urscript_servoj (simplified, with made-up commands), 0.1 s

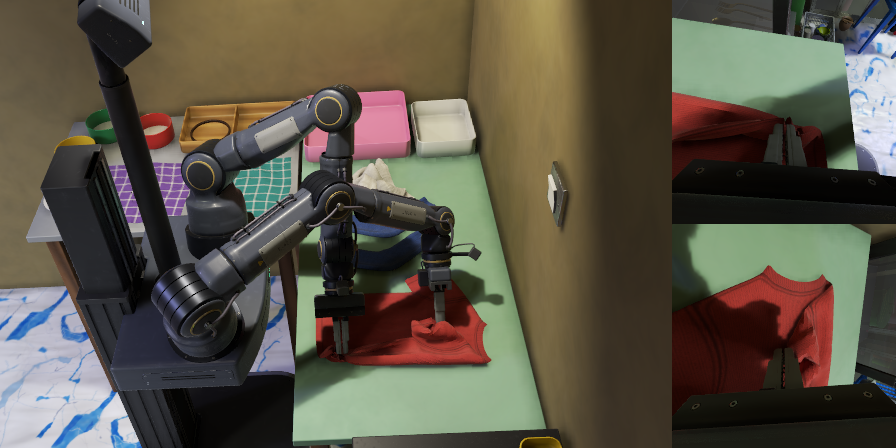R joints -37 89 -29 48 -21 75 39, 569 -43 26, 1 -61 -79, 1 -79 61, 2. L joints -15 65 8 116 -59 -16 -11, 342 -114 23, 1 -67 -74, -100 -4 3, 4. Torso joints 536. Base. Camera 391 -1149 1368, -3 73 -68, 100 -2 -6
right: servoj([-0.6517, 1.5602, -0.5074, 0.8454, -0.3594, 1.3124, 0.6788])
right: rq_move(251)
left: servoj([-0.2691, 1.1356, 0.1364, 2.0262, -1.0242, -0.2782, -0.1862])
left: rq_move(246)
set_torso([0.536])
set_base([0.000, 0.000, 0.0000])

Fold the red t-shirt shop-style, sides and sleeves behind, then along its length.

right: servoj([-0.6536, 1.5767, -0.5033, 0.8043, -0.3555, 1.3420, 0.6782])
right: rq_move(245)
left: servoj([-0.2576, 1.1349, 0.1448, 2.0314, -1.0136, -0.2704, -0.2062])
left: rq_move(255)
set_base([0.000, 0.000, -0.0003])
